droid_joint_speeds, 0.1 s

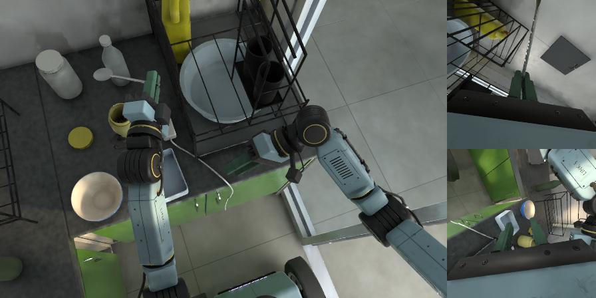R joints 38 7 -27 91 69 -89 47, 464 35 1071, -4 80 -60, 6 60 80, 36. L joints 37 6 -8 87 -149 39 92, 693 154 1175, 93 -37 -8, 20 28 94, 5. Torso joints 400. Camera 287 173 1824, 29 -16 -94, -33 -94 6

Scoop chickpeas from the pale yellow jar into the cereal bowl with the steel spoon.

[0.09, -0.01, 0.02, 0.03, 0.03, -0.07, 0.10, 0.68, 0.09, 0.02, -0.02, 0.04, -0.06, 0.10, 0.12, 1.00, -0.102]
